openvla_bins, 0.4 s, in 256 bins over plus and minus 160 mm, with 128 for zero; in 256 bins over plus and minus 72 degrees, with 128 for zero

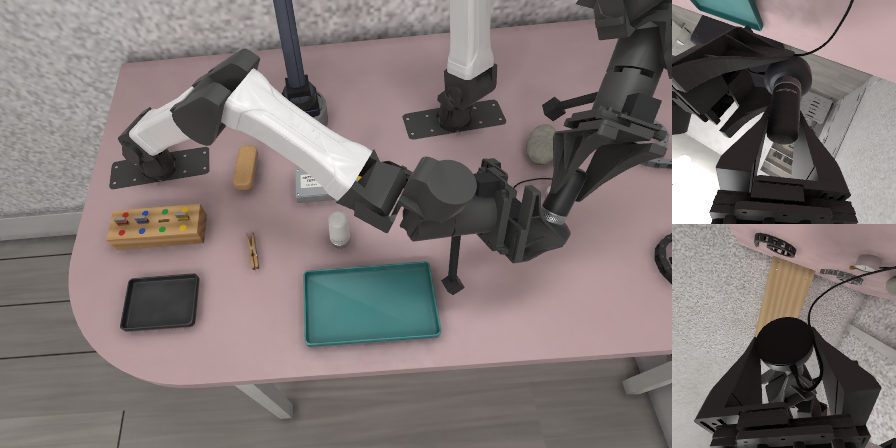R 286 10 635, 98 -12 16, -20 -48 85, 64. L 308 -46 604, -30 95 11, 95 30 8, 33. Camera 710, -7 -50 -87

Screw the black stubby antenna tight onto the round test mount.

128 128 128 128 128 128 202 128 127 129 118 158 142 102
